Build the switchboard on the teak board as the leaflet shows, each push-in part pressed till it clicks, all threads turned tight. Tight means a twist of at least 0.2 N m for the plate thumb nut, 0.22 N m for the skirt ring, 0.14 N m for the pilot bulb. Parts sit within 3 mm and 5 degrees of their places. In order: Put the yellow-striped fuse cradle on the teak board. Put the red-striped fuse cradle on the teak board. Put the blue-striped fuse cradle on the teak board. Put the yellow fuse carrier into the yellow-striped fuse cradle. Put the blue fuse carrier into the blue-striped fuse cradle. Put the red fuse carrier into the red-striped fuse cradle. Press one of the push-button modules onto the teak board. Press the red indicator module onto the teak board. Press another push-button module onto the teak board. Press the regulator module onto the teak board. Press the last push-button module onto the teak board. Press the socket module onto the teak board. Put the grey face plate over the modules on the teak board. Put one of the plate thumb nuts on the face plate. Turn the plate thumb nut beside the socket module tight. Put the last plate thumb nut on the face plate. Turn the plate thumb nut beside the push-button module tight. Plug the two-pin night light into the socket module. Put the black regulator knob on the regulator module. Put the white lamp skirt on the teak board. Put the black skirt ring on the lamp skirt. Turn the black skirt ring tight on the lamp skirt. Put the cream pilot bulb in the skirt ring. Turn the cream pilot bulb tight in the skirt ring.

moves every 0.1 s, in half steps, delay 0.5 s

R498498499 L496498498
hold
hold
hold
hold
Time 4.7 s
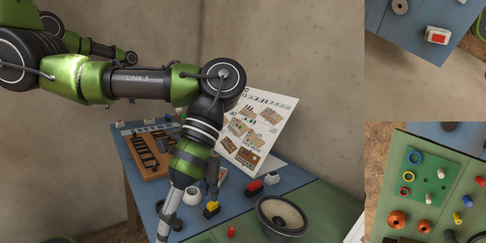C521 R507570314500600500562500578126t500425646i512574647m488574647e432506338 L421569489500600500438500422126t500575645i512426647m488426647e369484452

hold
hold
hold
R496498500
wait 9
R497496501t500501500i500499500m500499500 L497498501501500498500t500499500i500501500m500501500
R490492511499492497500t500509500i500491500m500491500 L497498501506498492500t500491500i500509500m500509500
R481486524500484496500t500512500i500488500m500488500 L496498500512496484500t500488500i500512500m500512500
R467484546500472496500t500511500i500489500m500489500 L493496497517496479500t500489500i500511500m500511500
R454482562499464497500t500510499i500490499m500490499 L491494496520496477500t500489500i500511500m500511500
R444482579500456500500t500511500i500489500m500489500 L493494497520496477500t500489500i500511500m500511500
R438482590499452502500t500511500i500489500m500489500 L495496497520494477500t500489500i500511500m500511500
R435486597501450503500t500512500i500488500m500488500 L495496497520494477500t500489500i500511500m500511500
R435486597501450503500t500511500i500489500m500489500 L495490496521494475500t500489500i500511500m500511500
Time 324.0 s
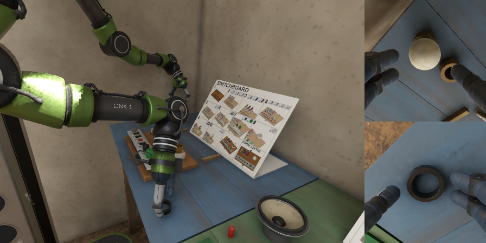C521 R492594346500600500514500599054t500464645i512535647m488535647e431508313 L499574523500600500592500460055t500537646i512465646m488464647e429497465

Rt500512500i500488500m500488500
Rt500502500i500499500m500499500
Rt500506498i500495498m500496498
Rt500515495i500489497m500490497
Rt500522492i500483495m500483495
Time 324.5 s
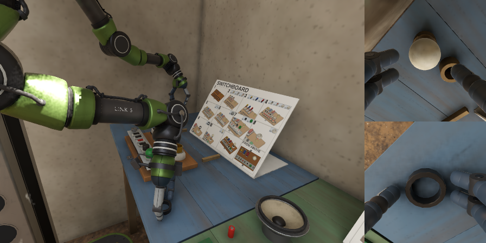C521 R492596346500600500514500599053t500465645i512534647m488534647e432508313 L499574523500600500592500460055t500537646i512465646m488464647e429497465

Rt500520493
Ri500482495m500483495
hold
hold
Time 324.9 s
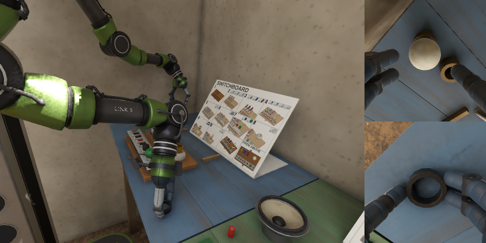C521 R492596346500600500514500599037t500472645i512527646m488527646e432508313 L499574523500600500592500460055t500537646i512465646m488464647e429497465

R499484502500502500500
R500470504500506500500
R501458516504512497500
R501456530510520494500
R503460539518524486500
R502466546526526479500
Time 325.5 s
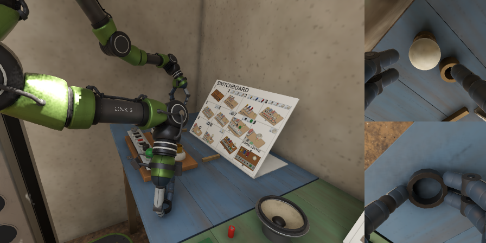C521 R492596346500600500514500599035t500474644i512526646m488526646e432508313 L499574523500600500592500460055t500537646i512465646m488464647e429497465

R503472548528530478500
R502474550532532480500
R503476553530538484500
R503478553530540488500
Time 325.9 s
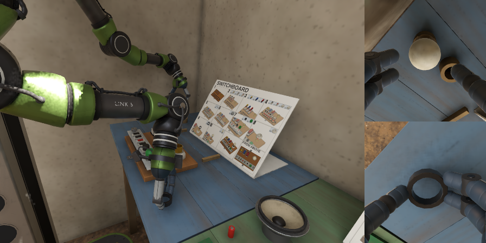C521 R493591348501600502520498598035t500474644i512526646m488526646e432508313 L499574523500600500592500460055t500537646i512465646m488464647e429497465

R504480551526542493500
R504480551527544495500
R504482551525544499500
R504482551523546502500
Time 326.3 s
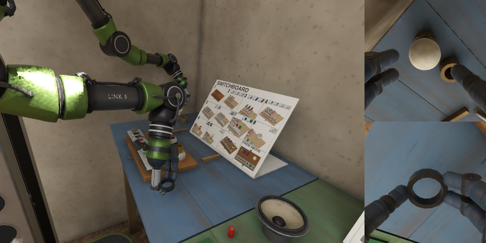C521 R493586356514598514534482592035t500474644i512526646m488526646e429507309 L499574523500600500592500460055t500537646i512465646m488464647e429497465

R504484551520546505500
R505484549518546509500
R504484551515546510500
R506484552514548513500
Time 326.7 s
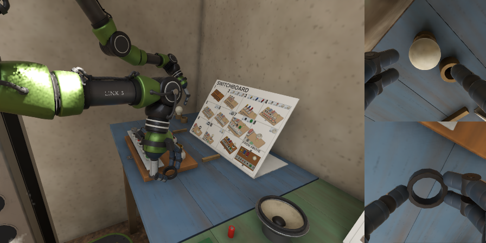C521 R495583365524594525552466578035t500474644i512526646m488526646e429506307 L499574523500600500592500460055t500537646i512465646m488464647e429497465

R504484551512548517500
R505484554511546519500
R505484554507546521500
R508484557503544521500
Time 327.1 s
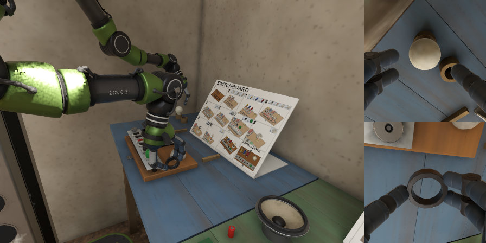C521 R496580374529591528570459558035t500474644i512526646m488526646e431507308 L499574523500600500592500460055t500537646i512465646m488464647e429497465

R507484559499544524500
R508484562497542525500
R509486564491540527500
R509490564486536529500
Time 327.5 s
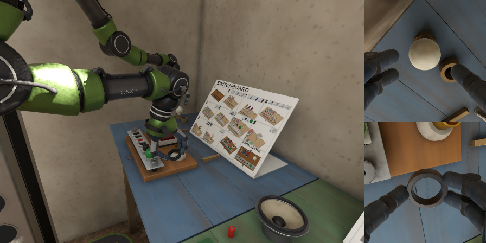C521 R497577382530592526586462534035t500474644i512526646m488526646e436509312 L499574523500600500592500460055t500537646i512465646m488464647e429497465

R510498563480530528500
R509506555478522527500
R507516541479512521500
R502522523483504516500
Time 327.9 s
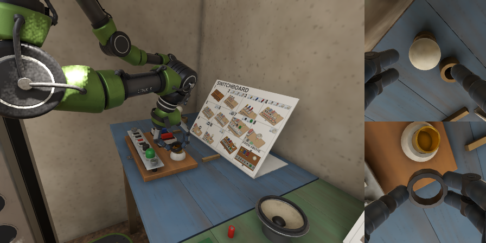C521 R498575392524595520596474511035t500474644i512526646m488526646e443511319 L499574523500600500592500460055t500537646i512465646m488464647e429497465

R500520509
hold
hold
hold
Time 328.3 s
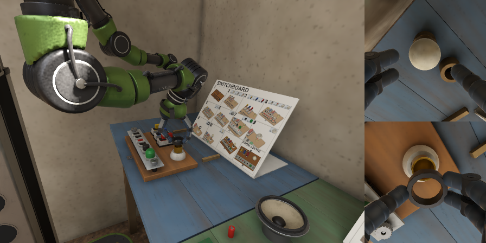C521 R499575402512599508599489495035t500474644i512526646m488526646e454513331 L499574523500600500592500460055t500537646i512465646m488464647e429497465

hold
hold
R501500498502500501500
R502500496504500502500
